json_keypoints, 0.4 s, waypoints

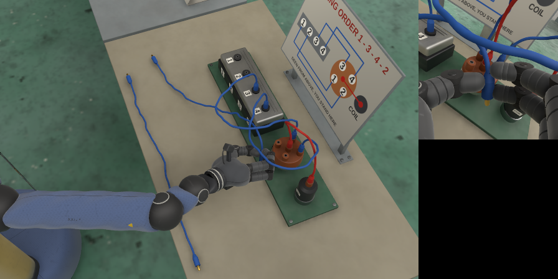R 24 -1047 181, 61 -71 -35, -63 -70 34, 6, tips 0 -15 157, 15 11 160, -15 16 160. Base. Camera -581 -920 1251, 52 2 -85, 3 -100 -1
{"arm": {"points": [-49.4, -962.1, 223.3, 31.9, -1038.2, 176.6, 15.3, -1056.7, 185.5], "thumb": [0.0, -15.5, 156.9], "index": [15.2, 11.0, 160.0], "middle": [-15.2, 15.8, 160.0]}, "base": [0.0, 0.0, 0.000]}

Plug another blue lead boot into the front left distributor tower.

{"arm": {"points": [8.5, -964.1, 199.4, 75.2, -1062.9, 181.9, 58.2, -1072.9, 185.2], "thumb": [0.0, 0.3, 147.9], "index": [15.2, -4.0, 150.9], "middle": [-15.2, 1.8, 152.9]}, "base": [-0.1, 0.0, -0.001]}
